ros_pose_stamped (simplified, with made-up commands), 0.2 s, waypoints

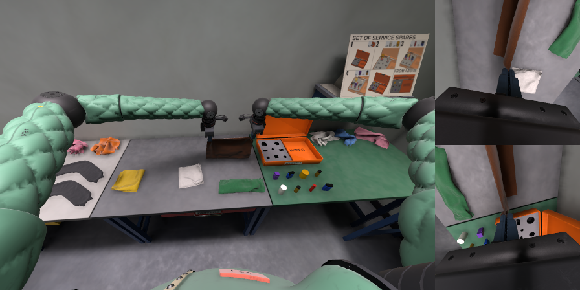R 766 -271 1020, 13 -1 -99, 99 -2 13, 2. L 770 -20 1019, 13 -1 -99, -99 2 -13, 2. Base. Head -5 44. Camera 148 -10 1580, 71 -6 -70, -9 -100 0
right_pose: {position: {x: 0.7659, y: -0.2715, z: 1.0199}, orientation: {x: 0.713, y: 0.698, z: 0.045, w: 0.048}}
right_gripper: {position: 0.0019}
left_pose: {position: {x: 0.7704, y: -0.0205, z: 1.0193}, orientation: {x: -0.699, y: 0.712, z: -0.049, w: 0.044}}
left_gripper: {position: 0.0020}
base: {forward: 0.0000, left: 0.0000, turn_left: 0.000}
head: {pan: -0.087, tilt: 0.767}

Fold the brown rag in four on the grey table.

right_pose: {position: {x: 0.7508, y: -0.2716, z: 1.0020}, orientation: {x: 0.712, y: 0.698, z: 0.052, w: 0.052}}
right_gripper: {position: 0.0012}
left_pose: {position: {x: 0.7558, y: -0.0199, z: 1.0016}, orientation: {x: -0.699, y: 0.712, z: -0.054, w: 0.050}}
left_gripper: {position: 0.0003}
base: {forward: 0.0000, left: -0.0001, turn_left: 0.000}
head: {pan: -0.090, tilt: 0.769}
